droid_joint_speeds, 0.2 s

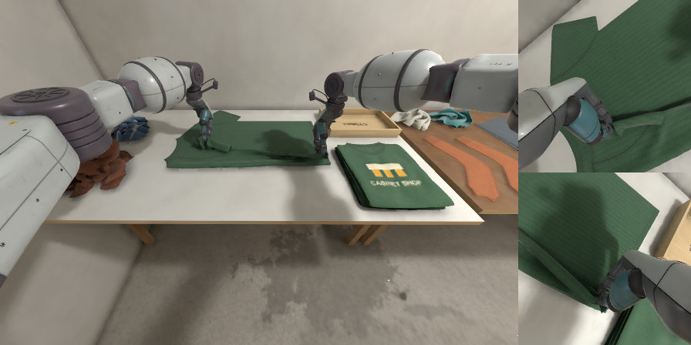R joints -47 146 62 68 108 -75 28, 829 -258 42, -64 -1 -76, 76 1 -64, 0, tips 20 47 153, 30 62 155, 4 59 154. L joints 120 23 -93 41 93 -88 18, 917 239 49, -64 0 -77, -77 0 64, 0, tips 22 -40 152, 30 -58 153, 6 -54 151. Torso joints 350. Base. Head 0 45. Camera 242 0 502, 71 0 -71, 0 -100 0

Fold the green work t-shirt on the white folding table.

[0.00, -0.04, -0.02, 0.10, -0.02, 0.04, 0.05, 1.00, 0.000, 0.000, 0.000, 0.000, 0.000, 0.000, 0.000, 0.000, 0.000, -0.03, 0.01, 0.01, 0.03, -0.02, 0.02, 0.02, 1.00, 0.000, 0.000, 0.000, 0.000, 0.000, 0.000, 0.000, 0.000, 0.000, 0.000, 0.000, 0.000, 0.00, 0.00, 0.00]
